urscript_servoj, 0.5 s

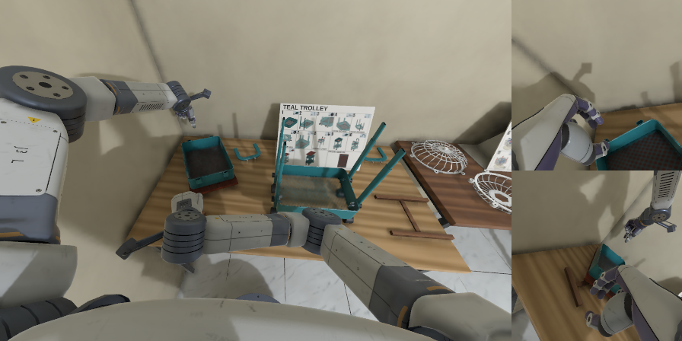R joints 47 -11 -84 110 4 -99 68, 340 227 177, 14 14 -98, 88 44 19, 27, tips 15 26 124, 24 68 125, 6 69 125, -10 41 66, -21 39 60. L joints 104 30 -134 58 77 -40 74, 780 350 208, 13 1 -99, -88 -46 -12, 28, tips 15 -25 125, 23 -68 125, 6 -68 125, -10 -40 66, -21 -39 60. Torso joints 666. Base. Head 5 49. Camera 127 6 654, 65 5 -76, 8 -100 0
servoj([0.8147, -0.1915, -1.4576, 1.9222, 0.0718, -1.7358, 1.1937]) # right
rq_move(182) # right
set_thumb([0.015, 0.026, 0.124]) # right
set_index([0.024, 0.068, 0.125]) # right
set_middle([0.006, 0.069, 0.125]) # right
set_ring([-0.010, 0.041, 0.066]) # right
set_little([-0.021, 0.039, 0.060]) # right
servoj([1.8110, 0.5245, -2.3392, 1.0178, 1.3428, -0.7063, 1.2879]) # left
rq_move(182) # left
set_thumb([0.015, -0.025, 0.125]) # left
set_index([0.023, -0.068, 0.125]) # left
set_middle([0.006, -0.068, 0.125]) # left
set_ring([-0.010, -0.040, 0.066]) # left
set_little([-0.021, -0.039, 0.060]) # left
set_torso([0.666])
set_base([0.000, 0.000, 0.0000])
set_head([0.0816, 0.8588])

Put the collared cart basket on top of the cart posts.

servoj([0.8176, -0.1967, -1.4462, 1.9260, 0.0762, -1.7450, 1.1849]) # right
set_index([0.023, 0.068, 0.125]) # right
servoj([1.8214, 0.5264, -2.3391, 1.0222, 1.3486, -0.7119, 1.2816]) # left
rq_move(181) # left
set_index([0.024, -0.068, 0.126]) # left
set_middle([0.006, -0.068, 0.126]) # left
set_ring([-0.009, -0.040, 0.065]) # left
set_torso([0.612])
set_base([0.000, 0.000, 0.0001])
set_head([0.0829, 0.8592])
